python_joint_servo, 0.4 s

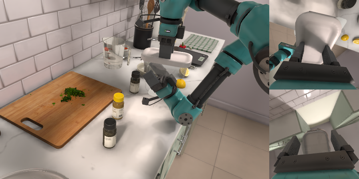R joints -16 46 114 -13 -108 -19, 693 -88 206, 69 18 71, -26 97 1, 94. L joints -38 52 47 -14 97 53, 653 -100 282, -6 0 -100, 24 -97 -1, 56. Camera 415 563 566, 39 -74 -54, -85 -51 10
right.servo_j([-0.271, 0.811, 1.985, -0.223, -1.880, -0.323])
right.gripper.move(0.094)
left.servo_j([-0.671, 0.904, 0.814, -0.237, 1.687, 0.927])
left.gripper.move(0.056)

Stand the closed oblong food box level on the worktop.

left.servo_j([-0.675, 0.895, 0.761, -0.242, 1.747, 0.950])
left.gripper.move(0.058)
